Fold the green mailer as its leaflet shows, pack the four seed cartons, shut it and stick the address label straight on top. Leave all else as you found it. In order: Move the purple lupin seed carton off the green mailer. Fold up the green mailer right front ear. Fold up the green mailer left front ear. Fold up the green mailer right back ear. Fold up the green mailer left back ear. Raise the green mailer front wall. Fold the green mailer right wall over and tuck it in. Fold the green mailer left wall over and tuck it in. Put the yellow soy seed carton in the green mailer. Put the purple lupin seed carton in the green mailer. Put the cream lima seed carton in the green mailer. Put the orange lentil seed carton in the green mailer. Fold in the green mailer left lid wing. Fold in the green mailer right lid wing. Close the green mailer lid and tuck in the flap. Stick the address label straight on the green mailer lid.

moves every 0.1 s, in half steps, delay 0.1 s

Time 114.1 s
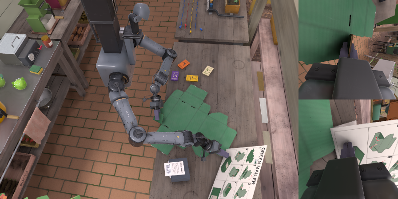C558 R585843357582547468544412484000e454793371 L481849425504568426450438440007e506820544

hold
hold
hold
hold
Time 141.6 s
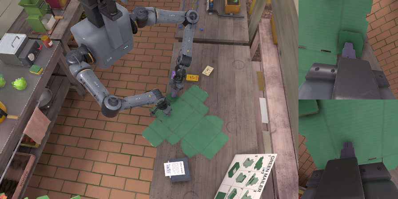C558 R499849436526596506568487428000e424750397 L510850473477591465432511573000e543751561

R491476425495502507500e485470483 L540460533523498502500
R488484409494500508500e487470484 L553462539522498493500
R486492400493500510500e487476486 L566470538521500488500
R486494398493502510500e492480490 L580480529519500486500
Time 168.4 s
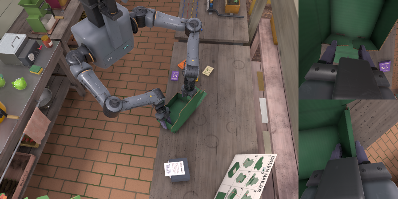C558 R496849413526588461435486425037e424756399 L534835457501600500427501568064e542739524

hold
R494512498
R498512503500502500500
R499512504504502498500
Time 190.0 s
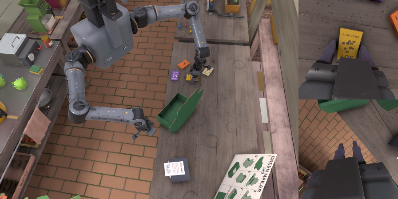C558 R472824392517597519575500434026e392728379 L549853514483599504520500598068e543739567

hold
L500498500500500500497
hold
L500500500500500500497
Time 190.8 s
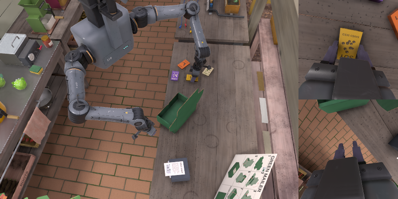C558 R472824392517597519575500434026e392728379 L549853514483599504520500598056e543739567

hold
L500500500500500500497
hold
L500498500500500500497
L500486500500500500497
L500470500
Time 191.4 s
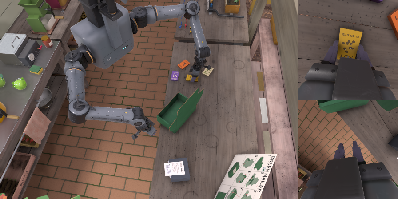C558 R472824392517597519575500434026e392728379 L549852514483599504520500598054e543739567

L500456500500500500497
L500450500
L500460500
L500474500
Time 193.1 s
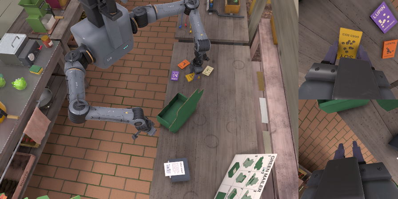C558 R472824392517597519575500434026e392728379 L546832500484599494463500593054e543733570

L489488442499440502500e507496473
L488488440499440502500
L489488442500442500500
L488488443500442500500
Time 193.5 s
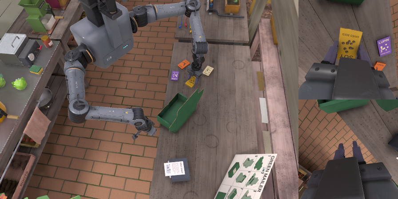C558 R472824392517597519575500434026e392727379 L544829487489599487426500567054e544733565

R500500500 L488486443500440500500
L489488442500440500500
L487488442498442499500
L483490444498442499500e504498452
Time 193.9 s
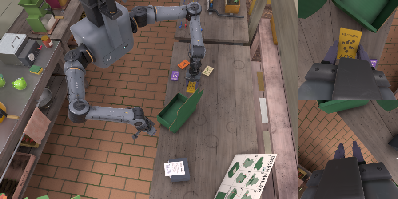C558 R472824392517597519575500434026e392727379 L541827474496599484404500528054e545735556

L477494445499440502500
L473494447499440502500
L468498451500442500500
L465502452500442500500
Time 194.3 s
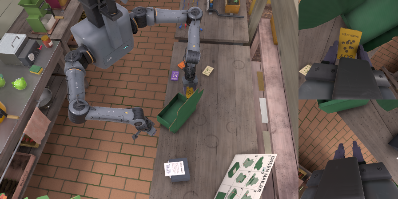C558 R472824392517597519575500434026e392728379 L536825462503598483402500483054e546736545

L463502452500440500500
L463502452500440500500
L465506452500446500500e482508424
L467514453500452500500e481496429
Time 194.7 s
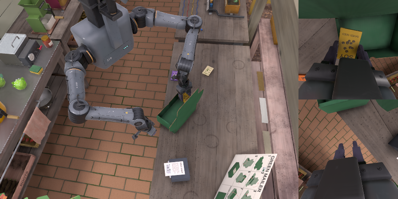C558 R472824392517597519575500434026e392728379 L528826452511598486419501442054e544739530

L474530460498466499500e480498437
L480546466500480500500e481514453
L487560476e482530466
L494566484e485544483
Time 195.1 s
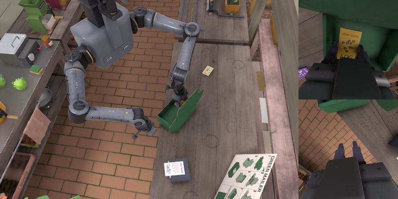C558 R472824392517597519575500434026e392728379 L522834443513598489434500425054e539740515

L501564491
L503558495
L504548498498500499500
L501536498498500499514
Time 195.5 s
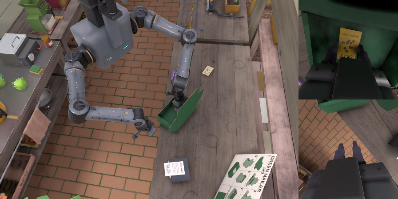C558 R472824392517597519575500434026e392728379 L523848441514598489434501425054e536749512

L500522500
L500510500
L501504498
hold
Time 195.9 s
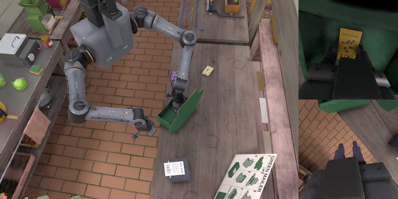C558 R472824392517597519575500434026e392728379 L523852441514598489434501425056e535752512

L500502500
hold
hold
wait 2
L501482503
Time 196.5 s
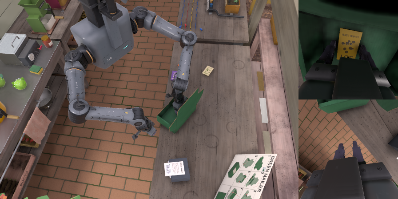C558 R472824392517597519575500434026e392728379 L523852441514598488434500425068e535752512

L499460504
L498442506
L498430510e515460513
L506426523502506501500e521456529
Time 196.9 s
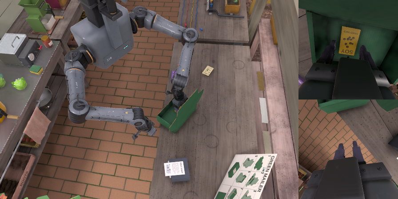C558 R472824392517597519575500434026e392728379 L522842442514598488434500425068e537749514

L513432541502514501500e526458550
L518448569500524500500e532464580
L518468593500532500500e530476604
L508486611502538501500e522486615
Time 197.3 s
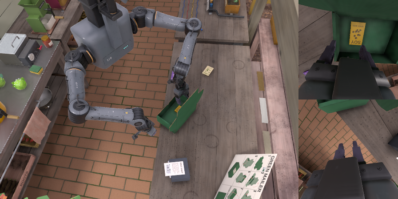C558 R472824392517597519575500434026e392728379 L525829454512598486424500435068e542739525

L497500617502542501500e514492624
L487510620500542500500e503494629
L482512624500542500500
L482514624502542501500
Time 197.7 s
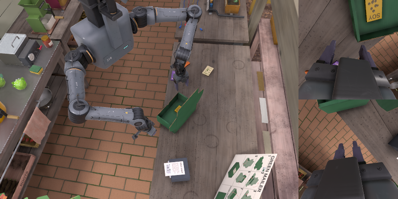C558 R472824392517597519575500434026e392728379 L524829480507598483408500462068e546737552

L482514624502542501500
L482512624500544500500
L482514624500542500500
L484514618500540500500
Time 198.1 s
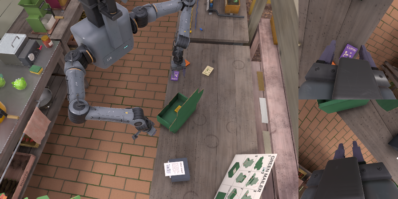C558 R472824392517597519575500434026e392728379 L520832508501598482400500494068e538736583

L486510605500536500500
L490508578500528500500
L492506550500518500500
L497502522501510498500
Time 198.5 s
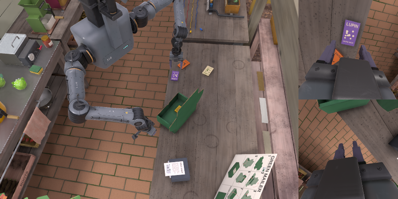C558 R472824392517597519575500434026e392728379 L517834528497598482402500518068e523733606

L500502507
L502500501502500501500
hold
L501500498
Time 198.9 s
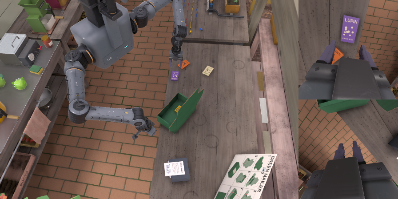C558 R472824392517597519575500434026e392728379 L517834530497598483402500521068e521732608

L499502497500500500503
L498514492
L497526483
L497540473
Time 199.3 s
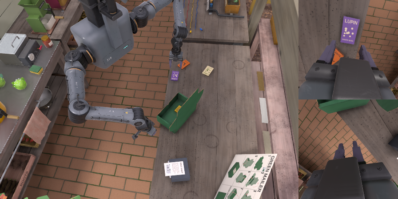C558 R472824392517597519575500434026e392728379 L517836529497599483402500520068e522732607

L496550468
L495550472
L496544478
L498538489
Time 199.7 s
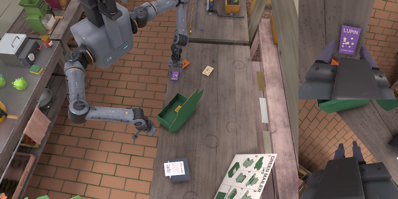C558 R472824392517597519575500434026e392728379 L516847523497599483402500521071e529737598

L499530494
L501520498
L500512500
hold
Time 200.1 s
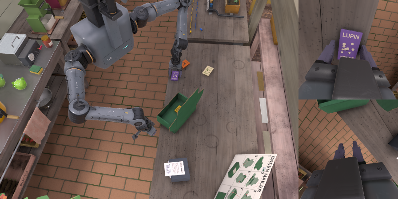C558 R472824392517597519575500434026e392728379 L516853522497599483402500520071e532740593

hold
L500500500500500500497
hold
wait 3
L500500500500500500497
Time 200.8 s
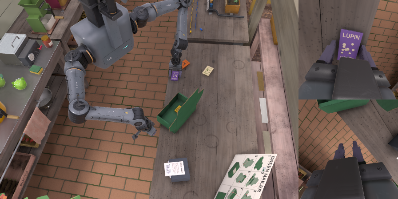C558 R472824392517597519575500434026e392728379 L516853522497599483402500520068e532740593

hold
L500500500500500500497
hold
L500500500500500500497
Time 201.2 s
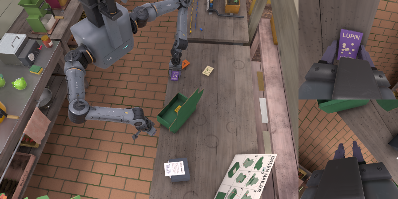C558 R472824392517597519575500434026e392728379 L516853521497599483402500520062e532740593

hold
L500500500500500500497
hold
L500500500500500500497
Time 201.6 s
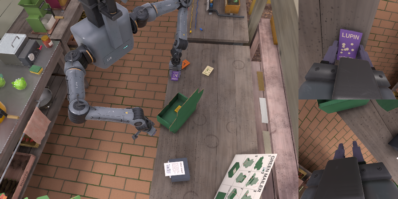C558 R472824392517597519575500434026e392728379 L516853521497599483402500520054e532740593

hold
L500500500500500500497
hold
L500500500500500500497
L500498500500500500497
L500484500
L500470500500500500497
L502458501
L500452500
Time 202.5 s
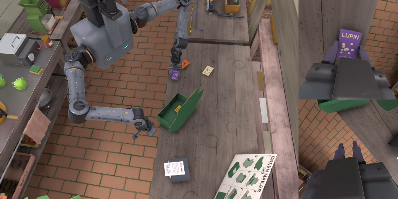C558 R472824392517597519575500434026e392728379 L516850522497599483402500520054e531739594

L500458500
L500472500
L500486500
hold
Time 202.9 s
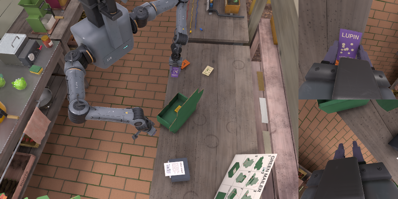C558 R472824392517597519575500434026e392728379 L516841522497599483402500520054e529736598

hold
hold
hold
L506484477500492500500
L517468451500482500500
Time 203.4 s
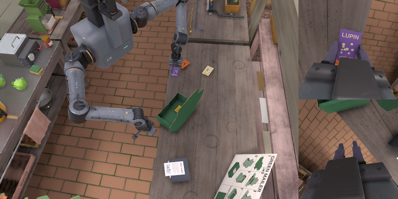C558 R472824392517597519575500434026e392728379 L516841522497599483402500520054e529736598

L531462424500474500500e542498436
L543462403500468500500e552494412
L552466390500464500500e551494399
L554476387500464500500e542498390
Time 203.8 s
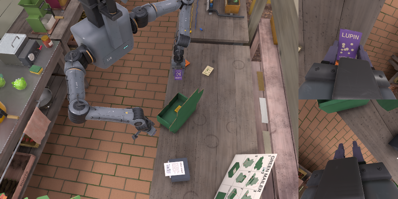C558 R472824392517597519575500434026e392728379 L522833506500598483400500502054e537736585

L557478383500464500500e534494387
L553478381500462500500e526496389
L537480384498462499500e515496384
L512486389498464499500
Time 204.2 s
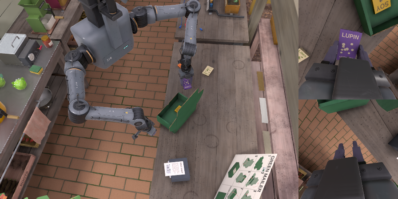C558 R472824392517597519575500434026e392728379 L534828480504598483404500473054e545735560

L478490392500464500500
L447496395500464500500
L428500397498462499500e475508371
L421504399500462500500
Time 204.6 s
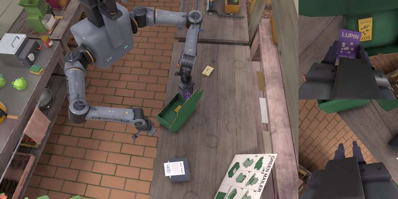C558 R472824392517597519575500434026e392728379 L530825456509598485415500448054e545736533

L425508404500468500500
L431516413500472500500
L449532433500480500500
L467550453498490499500
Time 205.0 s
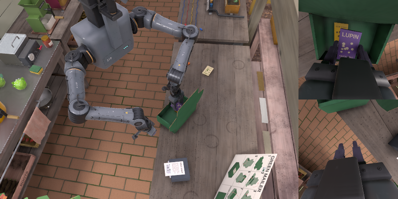C558 R472824392517597519575500434026e392728379 L514827435512599488431500428054e535740506

L486560471e474526470
L497566483
L503564492500500500500
L502558497
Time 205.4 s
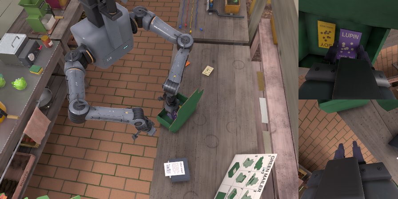C558 R472824392517597519575500434026e392728379 L510840427513598488434500425054e528746497

L504544498
L501532498500500500514
L501520498
L500512500
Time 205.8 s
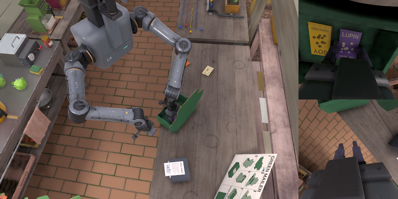C558 R472824392517597519575500434026e392728379 L510851426513598489434500425054e525752496

hold
hold
hold
hold
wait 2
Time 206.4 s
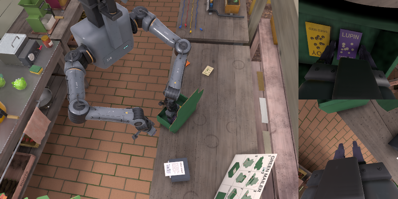C558 R472824392517597519575500434026e392728379 L510852426513598489434500425068e525753496

hold
L501482503
L499462504
L498442506e518464510
L498430510500502500500e521458512
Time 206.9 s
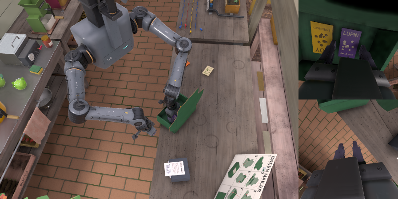C558 R472824392517597519575500434026e392728379 L510846427513598489434500425068e526751497

L508430523500506500500e529458528
L521440539500512500500
L542454563500522500500
L556468585502532501500
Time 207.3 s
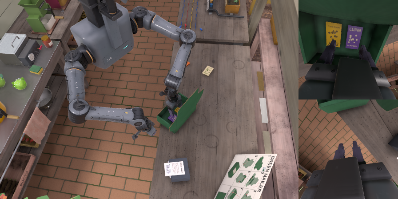C558 R472824392517597519575500434026e392728379 L513832433513598487429500430068e533742503

L564480598502538501500
L569486601500540500500e541476623
L570494602500540500500e530480628
L570498602500540500500e517488626
